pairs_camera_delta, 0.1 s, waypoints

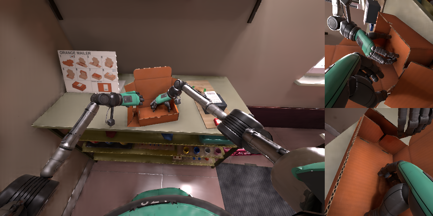R -7 16 717, -1 68 74, -100 -6 4, 88, tips 15 -4 124, 21 96 126, 3 102 124, -12 96 122, -27 96 107. L -154 -24 640, -3 7 100, -99 17 -4, 25, tips 13 -25 124, 21 -65 126, 4 -66 126, -12 -64 122, -28 -66 109. Base. Head -7 44. Camera 549, 1 -69 -73

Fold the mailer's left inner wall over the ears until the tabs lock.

R: position x=+5 y=+13 z=+12 rotation rx=+0.2 ry=+0.8 rz=-0.8 grip=-14 thumb thumb_x=+0 thumb_y=+9 thumb_z=+1 index index_x=+0 index_y=-4 index_z=+1 middle middle_x=+0 middle_y=-6 middle_z=+1 ring ring_x=+0 ring_y=+0 ring_z=+0 little little_x=+0 little_y=+1 little_z=-1 | L: position x=-3 y=-21 z=-19 rotation rx=-6.8 ry=-0.9 rz=-0.9 grip=+26 thumb thumb_x=+2 thumb_y=+13 thumb_z=+0 index index_x=+0 index_y=-14 index_z=+0 middle middle_x=+0 middle_y=-13 middle_z=+0 ring ring_x=+0 ring_y=-14 ring_z=+0 little little_x=+1 little_y=-15 little_z=+0 | base forward=+0 left=+0 turn_left=+0.0 | head pan=+0.5 tilt=-0.1
